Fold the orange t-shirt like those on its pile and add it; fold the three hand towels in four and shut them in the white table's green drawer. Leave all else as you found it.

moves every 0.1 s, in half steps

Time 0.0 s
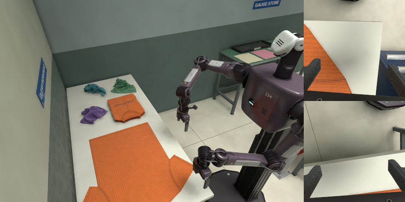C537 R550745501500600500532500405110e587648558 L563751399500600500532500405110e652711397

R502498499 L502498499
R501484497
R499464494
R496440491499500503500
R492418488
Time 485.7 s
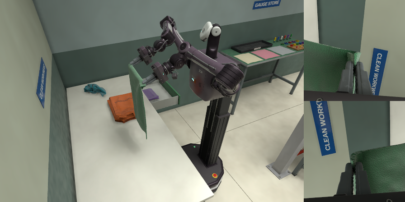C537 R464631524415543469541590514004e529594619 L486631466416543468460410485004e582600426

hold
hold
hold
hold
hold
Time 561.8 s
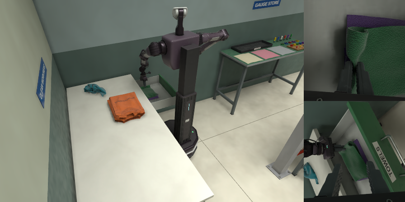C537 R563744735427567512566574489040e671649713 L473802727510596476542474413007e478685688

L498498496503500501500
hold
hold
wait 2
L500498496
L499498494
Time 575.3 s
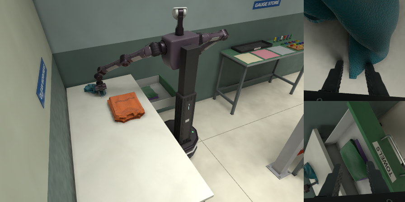C537 R563744735427567512566574489040e671649713 L364778651500600500591500542036e436677642

L504504498500500500492
hold
hold
hold
L504504498498500501492
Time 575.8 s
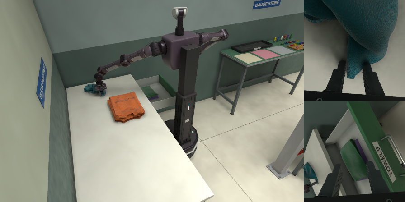C537 R563744735427567512566574489040e671649713 L364778651500600500591500542028e436677642

hold
L503502496500500500497
hold
L503504496498500501493
hold
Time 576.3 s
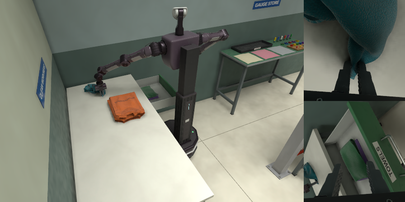C537 R563744735427567512566574489040e671649713 L365778651500600500591500542011e436677643

L503504496501500502496
hold
L503504496498500501497
hold
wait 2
L503504496500500500497
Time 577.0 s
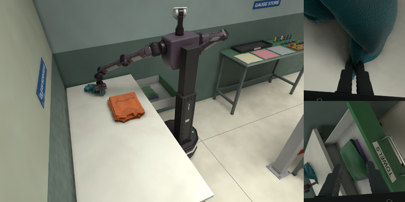C537 R563744735427567512566574489040e671649713 L364778651499600500591501542006e436676642

hold
hold
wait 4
L501486502500502500500e490478489
L499464507503506501500
L498436514505508502500
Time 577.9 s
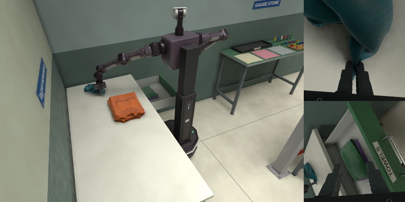C537 R563744735427567512566574489040e671649713 L364775652499600501592501540006e433671639

L496416520506508504500
L497408521506508504500
L498408523505508502500
L496410524506508504500
L496414524510510507500
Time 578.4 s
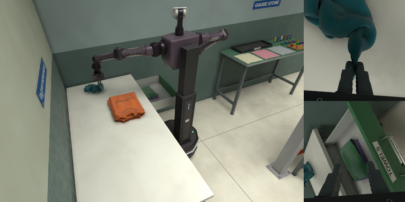C537 R563744735427567512566574489040e671649713 L361749659495600508595503532005e429654626

L496418524513510514500
L499416527518512520500
L502412528521512521500
L504410531519512522500
L507410534519512522500
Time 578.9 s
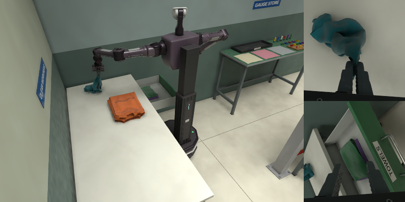C537 R563743735427567512566574489040e671649713 L361725667478594525596516523005e432647605

L510410535519510522500
L512410534518510520500
L512410534518510520500
L513410533518510520500
L515410533516512521500
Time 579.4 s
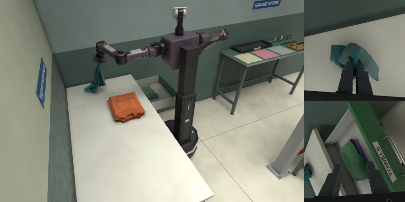C537 R563744735427567512566574489040e671649713 L363701677464582543593531518005e438648592

L517410532514512520500
L522410532512512521500
L523412531508510521500
L525412530505510520500
L528412531504510518500
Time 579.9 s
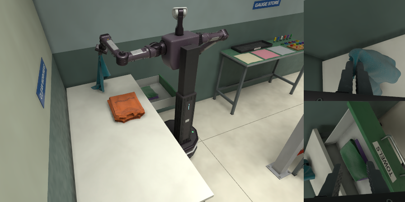C537 R563744735427567512566574489040e671649713 L369677685454571554587547512005e440648588

L531414529501510517500
L534416530502510519500
L536418530504510518500
L539418530503510516500
L541418531501510517500
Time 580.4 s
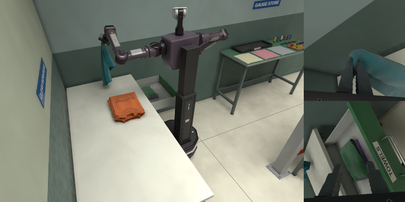C537 R563744735427567512566574489040e671649713 L378654694449562560579560505005e438646592

L544422532502510519500
L549424534504510518500
L552426535505510520500
L556432535503510521500
L563438539502512519500
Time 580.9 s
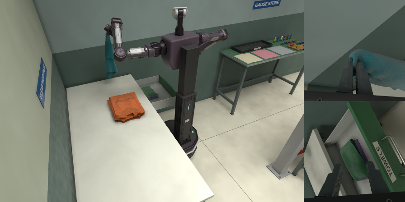C537 R563744735427567512566574489040e671649713 L392635704445550567568574500005e435643598

Re499502503 L566444542503512516500e492476526
L570450540502512514500
L573452539501512513500
L576460539502510508500
L578462539502510508500e495466540
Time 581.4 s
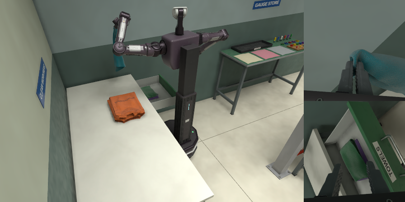C537 R563744735427567512566574489040e671649713 L411622716448543573559581495005e432636607

L578464539502510510500e500458538
L580466538502510510500e503454534
L581470537502510508500e509444529
L583474536502510508500e516436525
L583478536502510508500e520436524
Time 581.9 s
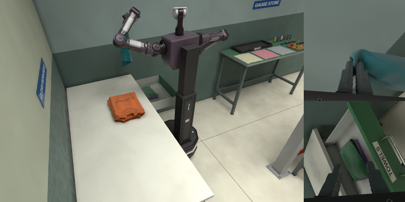C537 R563744735427567512566574489040e671649713 L433615727451538578552585491005e434622615

L583482536502510508500e527432525
L585486535502510508500e531434528
L581488532501508506500e528442536
L566492527501506506500e521458536
L546496518500506504500
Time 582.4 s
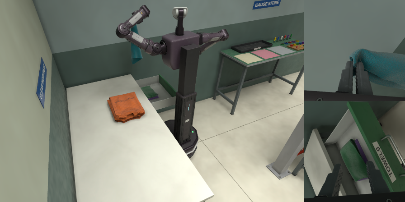C537 R563744735427567512566574489040e671649713 L454612736454535582545588488005e441606623

L524500509
L506500499
hold
hold
hold
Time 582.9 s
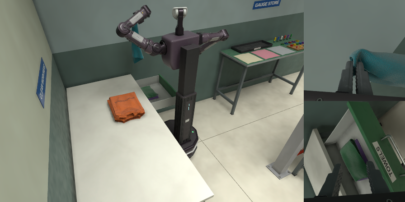C537 R563744735427567512566574489040e671649713 L455612737455535582546588488005e442605625

hold
L500498496
L497498495
L497498495501500502500
hold
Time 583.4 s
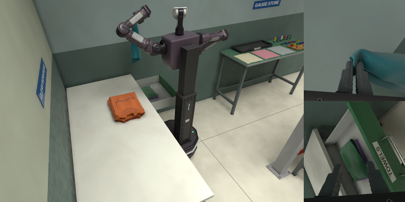C537 R563744735427567512566574489040e671649713 L455612737455534582545588488005e442605624

hold
L501500497
hold
hold
hold
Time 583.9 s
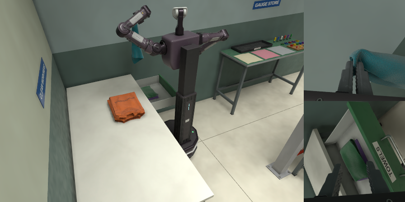C537 R563744735427567512566574489040e671649713 L455612737455534582545588488005e442605625

hold
hold
hold
hold
hold
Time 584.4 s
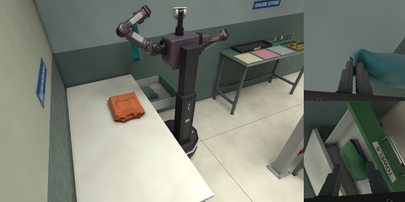C537 R563744735427567512566574489040e671649713 L455612737455534582545588488005e442605625

hold
hold
hold
hold
hold
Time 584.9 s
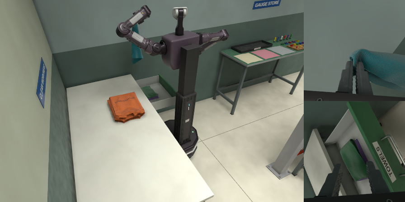C537 R563744735427567512566574489040e671649713 L455612737455534582545588488005e442605625

hold
hold
hold
hold
hold
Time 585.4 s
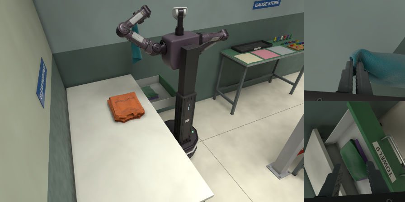C537 R563744735427567512566574489040e671649713 L455612737455534582545588488005e442605625

hold
hold
hold
hold
hold
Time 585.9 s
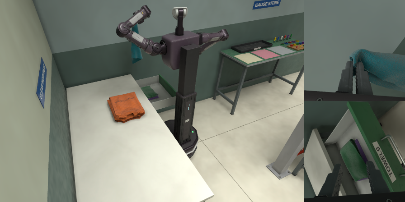C537 R563744735427567512566574489040e671649713 L455612737455534582545588488005e442605625

hold
hold
B499501502
B498503506
B495506513
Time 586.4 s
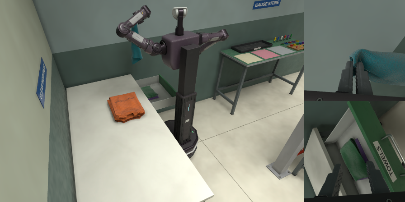C537 R562744734427567511566574490040e670649713 L454612735454534582545588488005e442605623

B492509520
B490511528
B487514534
B484517540
B482520546
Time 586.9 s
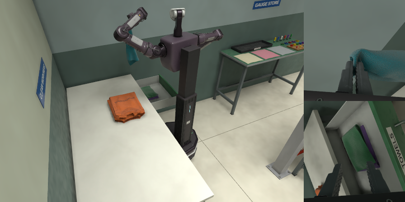C537 R546744724426567501567574498040e659649716 L440612710444535575546588494005e441605601

B480522552
B478524558
B476526563
B474527567
B472529570
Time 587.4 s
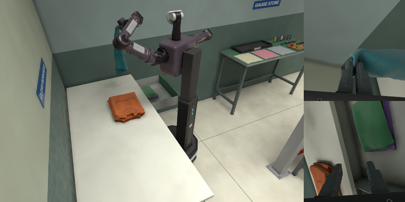C537 R522744699428567484566574514040e634649718 L421612661428535560546588505005e448605557

B471530574
B470531577
B468532580
B467534582
B467534583
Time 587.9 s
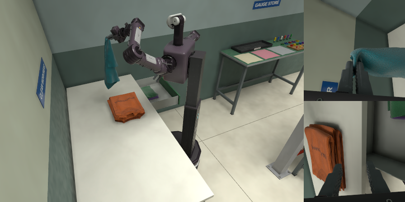C537 R500744660436567463558574533040e602649712 L415612594413535536543589518005e472605503

B467533583
B467533583
B468533582
B468533581
B468533579
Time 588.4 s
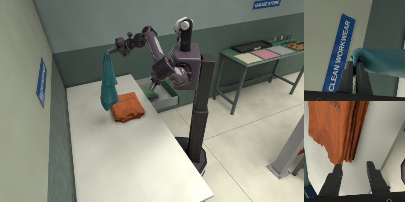C537 R491744615451567445545574550040e571649696 L431612525406535507535589531005e514605457

B469532577
B471530574
B473528571
B474527567
B476526562
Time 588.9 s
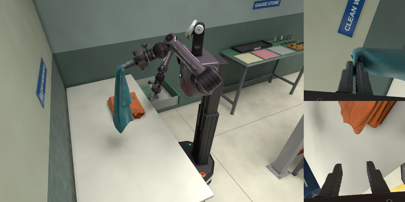C537 R495744575467567434530574560040e550649674 L462612472408534481525589539005e561605429

B478524557
B480521552
B482519546
B485517540
B487515534
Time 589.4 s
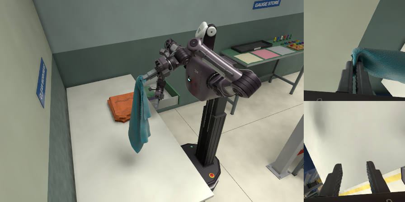C537 R504744550480567429518574565040e539649656 L490612443413534465518589543005e597605417

B490511527
B493508520
B495506513
B498503506
hold
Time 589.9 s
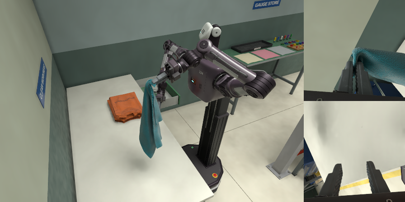C537 R507744542484567428515574566040e536649649 L499612435415534460515589544005e610605415

hold
hold
hold
hold
hold
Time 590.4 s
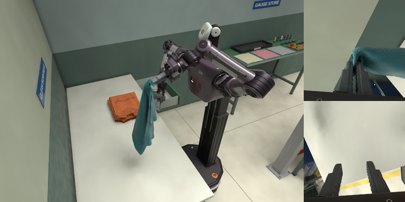C537 R507744543484567428515574566040e536649650 L499612435415534460515589544005e610605415

hold
hold
hold
hold
hold
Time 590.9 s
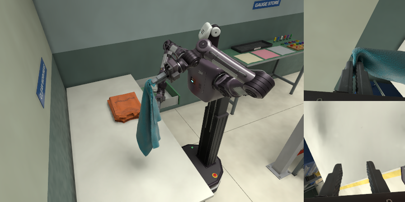C537 R507744543484567428515574566040e536649650 L499612435415534460515589544005e610605415

hold
L504498500
hold
hold
hold
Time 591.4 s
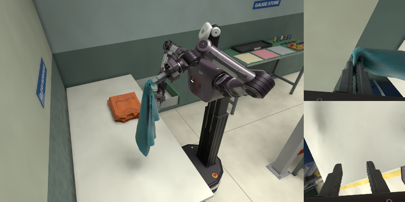C537 R507744543484567428515574566040e536649650 L499612435415534460515589544005e610605415

hold
hold
hold
hold
hold
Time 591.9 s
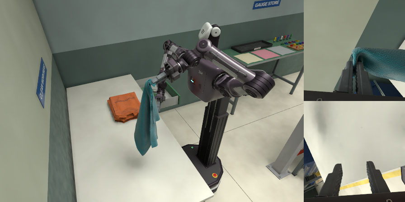C537 R507744543484567428515574566040e536649650 L499612435415534460515589544005e610605415

hold
hold
hold
hold
hold
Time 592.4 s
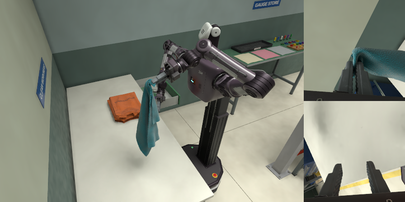C537 R507744543484567428515574566040e536649650 L499612435415534460515589544005e610605415

hold
hold
hold
hold
hold
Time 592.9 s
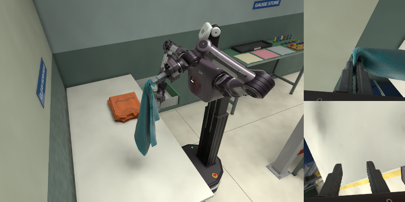C537 R507744543484567428515574566040e536649650 L499612435415534460515589544005e610605415

hold
hold
hold
L497502512
L490508527e487480515
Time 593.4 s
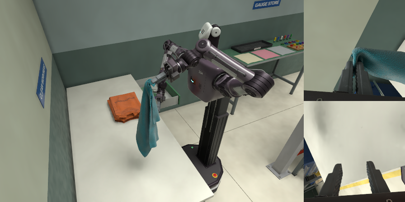C537 R507744543484567428515574566040e536649650 L498612436415534460515589544005e609604416

L483514539500502500500e483468526
L477518550502502499500e472466529
L475520556502502499500e460470528
L476524553502502499500e455476528
L476524553502502499500e462474531
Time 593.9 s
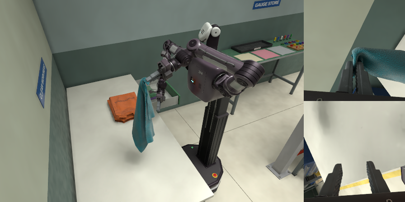C537 R507744543484567428515574566040e536649650 L491619451415536462517588545005e601596423

L478526552502502499500e469466541
L480526551502502499500e469470541
L480526551502504499500e462480536
L480530551
L481532549501502497500
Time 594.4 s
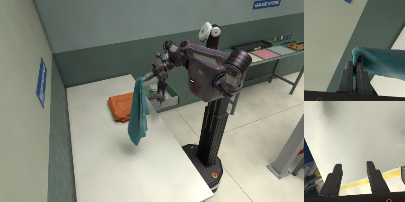C537 R507744543484567428515574566040e536649650 L484627466415538464520587545005e591589434

L483534548502502495500
L483536548502502495500e463484548
L484538545502500495500e470478558
L486538546501500493500e465488552
L485540544501502493500e458500542
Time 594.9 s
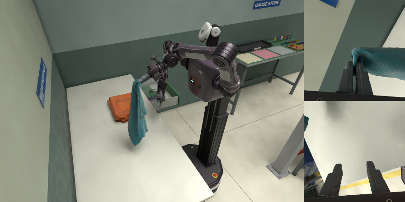C537 R507744543484567428515574566040e536649650 L478637479417543465526585545005e581585447

L486542540501502493500
L489536529502502495500
L497526521
L502512510501500497500
hold
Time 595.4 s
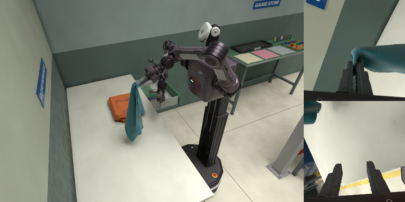C537 R507744543484567428515574566040e536649649 L475645486419547466529584546005e573586454

hold
hold
hold
hold
hold
